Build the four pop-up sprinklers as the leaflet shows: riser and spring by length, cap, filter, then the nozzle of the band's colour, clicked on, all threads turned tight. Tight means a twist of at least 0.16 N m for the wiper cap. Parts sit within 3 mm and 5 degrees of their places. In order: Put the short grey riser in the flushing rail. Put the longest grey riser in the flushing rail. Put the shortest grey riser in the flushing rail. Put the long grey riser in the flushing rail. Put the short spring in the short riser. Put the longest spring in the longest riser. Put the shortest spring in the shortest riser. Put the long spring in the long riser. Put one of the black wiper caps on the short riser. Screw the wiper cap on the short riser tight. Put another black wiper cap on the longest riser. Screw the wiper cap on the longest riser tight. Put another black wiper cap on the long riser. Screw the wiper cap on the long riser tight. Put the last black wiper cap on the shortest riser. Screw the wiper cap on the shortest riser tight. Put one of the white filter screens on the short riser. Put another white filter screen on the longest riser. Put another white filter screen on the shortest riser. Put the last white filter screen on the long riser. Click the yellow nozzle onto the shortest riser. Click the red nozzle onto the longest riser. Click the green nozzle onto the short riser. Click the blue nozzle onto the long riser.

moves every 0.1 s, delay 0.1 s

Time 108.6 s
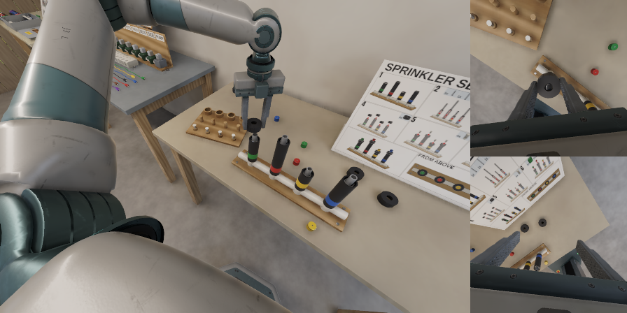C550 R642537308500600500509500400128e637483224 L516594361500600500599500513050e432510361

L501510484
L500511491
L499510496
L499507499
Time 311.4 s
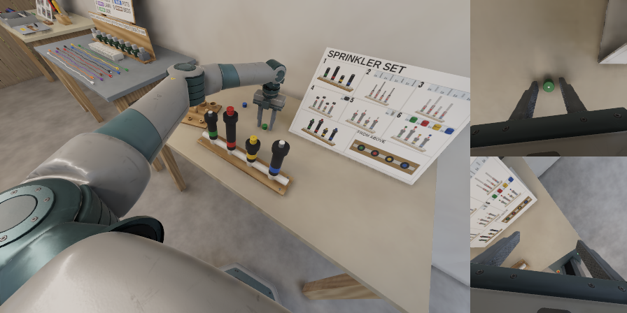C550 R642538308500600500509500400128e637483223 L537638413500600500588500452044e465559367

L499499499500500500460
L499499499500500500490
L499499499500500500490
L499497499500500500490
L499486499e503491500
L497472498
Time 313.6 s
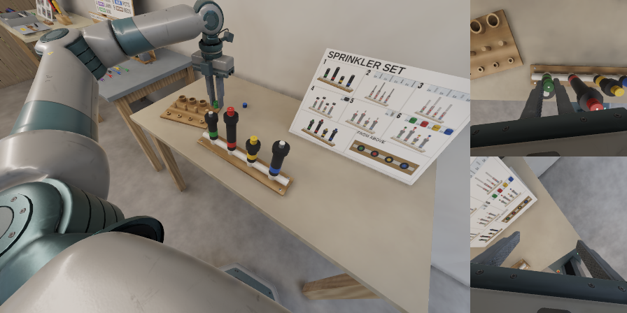C550 R642538308500600500509500400128e638484224 L482593392501600501588500452024e404538359

hold
hold
hold
L498501495
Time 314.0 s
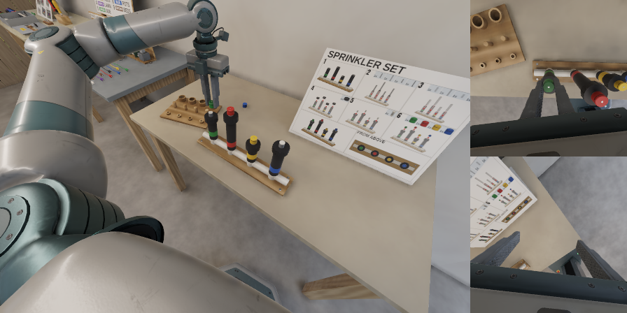C550 R642538309500600500509500400128e637483224 L479592391500600500588500452024e402537358

L496502491
L494504489
L494505489
L496505492
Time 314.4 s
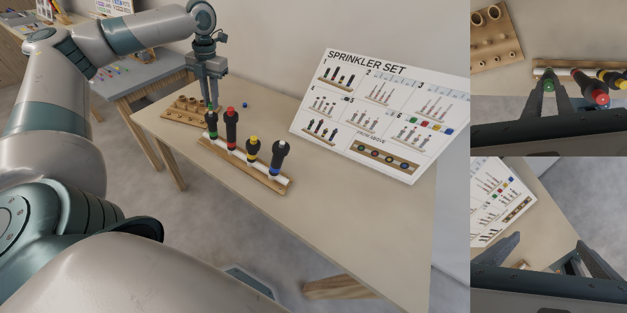C550 R642538308500600500509500400128e638483224 L478593389500600500588500452024e400537357

L498505495
L500504498
L500503499
L500502499
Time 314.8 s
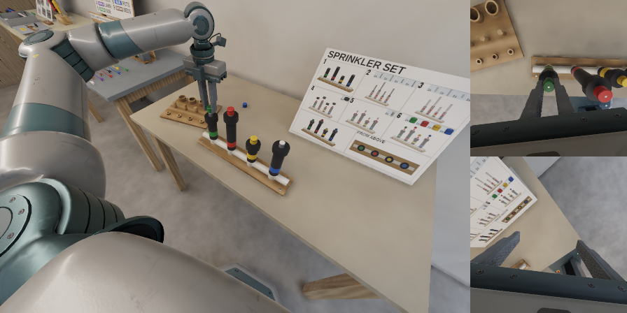C550 R642538309500600500509500400128e638483224 L477595388500600500588500452024e399538356

L500502499
L500504499
L500504499
L500503499
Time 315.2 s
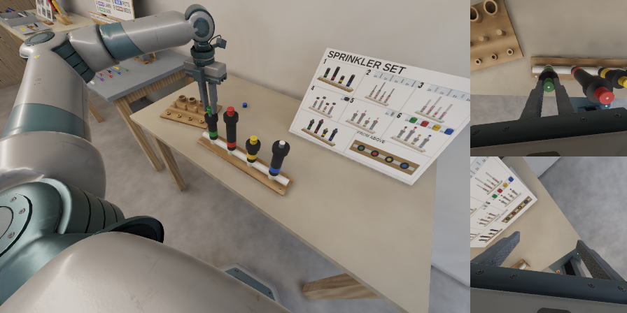C550 R642538309500600500509500400128e638483224 L477596388500600500588500452024e399539356

hold
L499501499
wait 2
L500504499
L500506499
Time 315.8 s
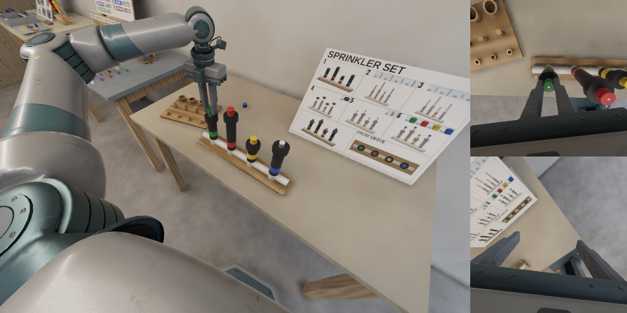C550 R642538309500600500509500400128e638483224 L477597388500600500588500452024e399539356

L499508499
L499510499
hold
hold
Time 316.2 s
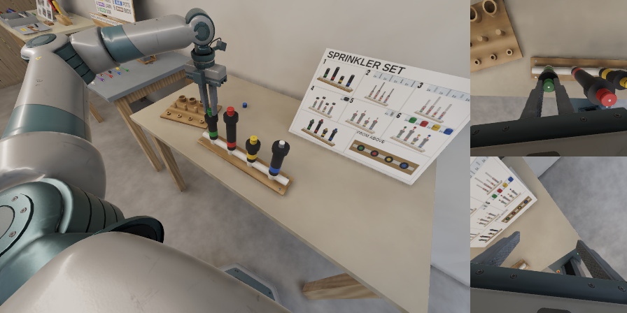C550 R642538309500600500509500400128e638484224 L477598388500600500588500452024e399540357

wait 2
L499501499
L499498499
L499496499
L499495499
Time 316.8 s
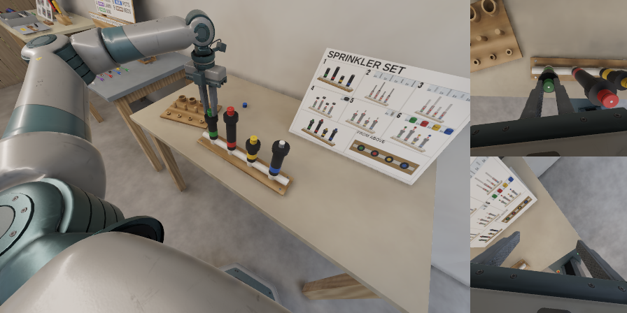C550 R642538309500600500509500400128e638483224 L477598388500600500588500452024e398540356

L500495498
hold
hold
hold
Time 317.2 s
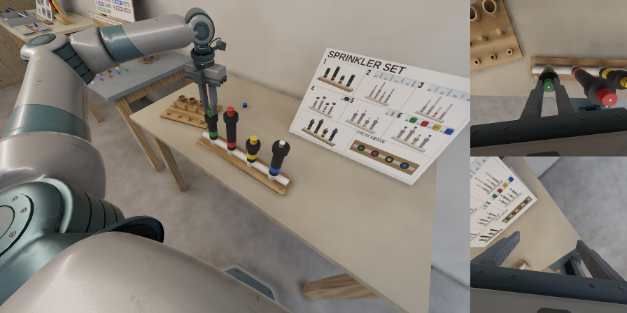C550 R642538308500600500509500400128e638483224 L477597388500600500588500452024e398540356

L500491499
L500485499
L500484499
hold
L500496498
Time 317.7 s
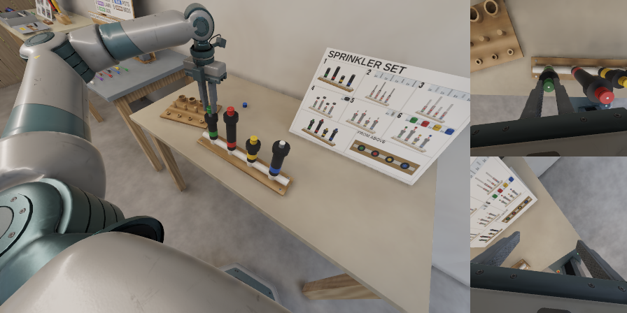C550 R642538308500600500509500400128e638483223 L477594387500600500588500452024e399539356

hold
hold
hold
hold
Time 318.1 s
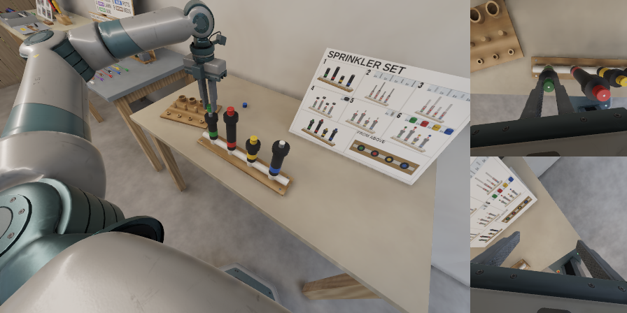C550 R642538309500600500509500400128e638483224 L477594388500600500588500452024e399538356

hold
L500500498
L500502499
L500503499
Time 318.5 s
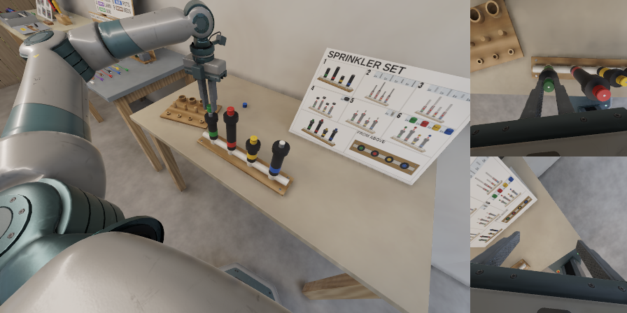C550 R642538308500600500509500400128e638483224 L477594388500600500588500452024e399538356

L500503499
L500503499
L500503499
L499503499
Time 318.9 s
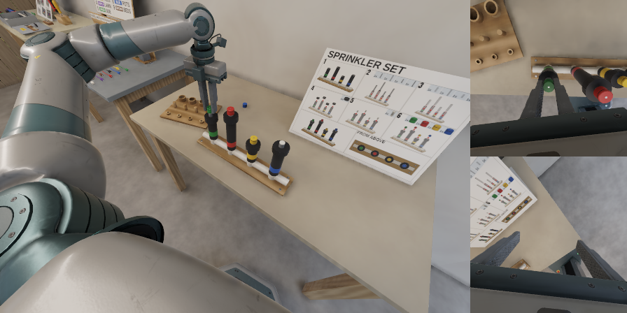C550 R642538309500600500509500400128e638483224 L477595387500600500588500452024e399539356

L499503499
L500504499
hold
L500502499
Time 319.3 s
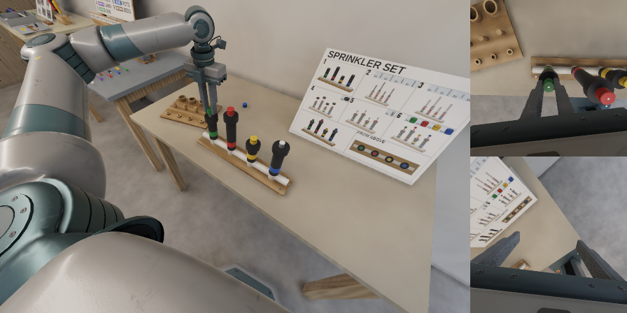C550 R642538309500600500509500400128e638483224 L477597388500600500588500452024e399540356

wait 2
L500504499
L500507499
L500509499
L499511499
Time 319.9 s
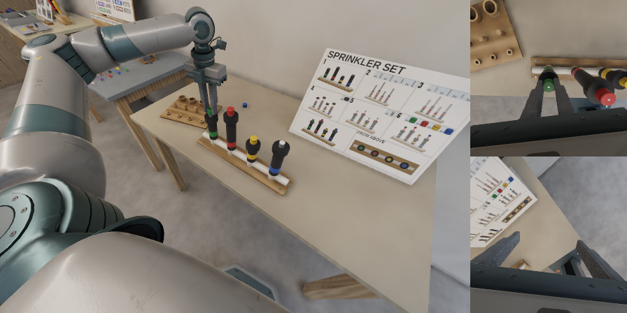C550 R642538309500600500509500400128e638484224 L477597388500600500588500452024e399540357

L499511499
hold
hold
hold
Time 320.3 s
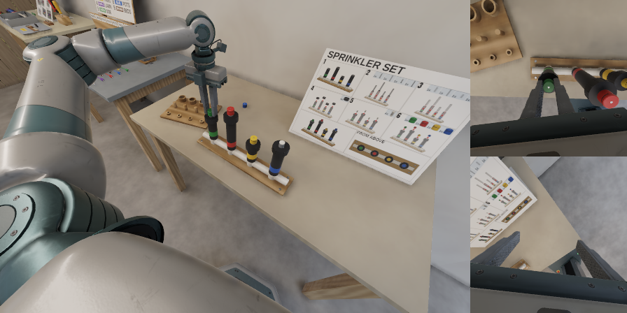C550 R642538309500600500509500400128e638484224 L477599388500600500588500452024e399541357

L499502498
L499498498
L499496498
L499495498
L500495498
